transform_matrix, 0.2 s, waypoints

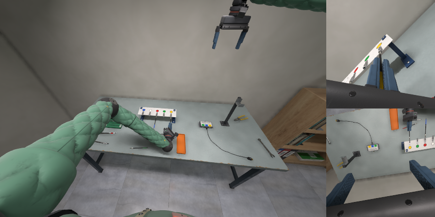R 800 -298 741, 0 0 -100, 0 100 0, 110. L 782 -37 120, 99 -12 4, -3 -50 -87, 6. Camera 151 -1 880, 74 3 -67, 4 -100 0
right matrix: -1.000 0.001 -0.002 0.800 0.001 1.000 0.000 -0.298 0.002 0.000 -1.000 0.741; gripper: 0.110
left matrix: -0.127 -0.028 0.992 0.782 -0.857 -0.501 -0.124 -0.037 0.500 -0.865 0.040 0.120; gripper: 0.006

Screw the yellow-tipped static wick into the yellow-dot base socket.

right matrix: -1.000 0.000 -0.002 0.800 0.000 1.000 0.001 -0.298 0.002 0.001 -1.000 0.741
left matrix: -0.143 -0.016 0.990 0.782 -0.956 -0.257 -0.142 -0.038 0.256 -0.966 0.022 0.119; gripper: 0.016
